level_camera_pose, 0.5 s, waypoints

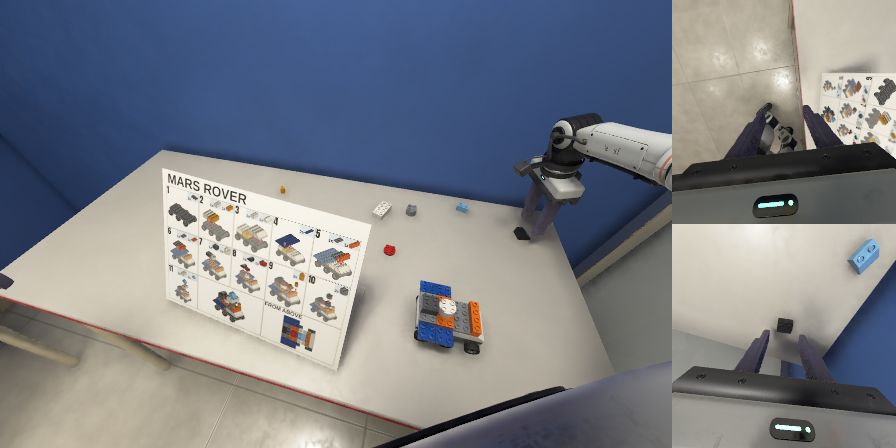R 524 505 479, 21 98 -1, 5 0 100, 53. L -393 255 116, 0 100 0, 26 0 97, 70. Base. Head -15 47. Camera 564, 0 73 68, 100 0 0
R631626370521598499505500600053 L402564279500600500526500597070 B500500500 E500500

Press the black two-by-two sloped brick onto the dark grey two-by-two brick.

R630631370521598499505500600053 L402564279500600500526500597071 E501500
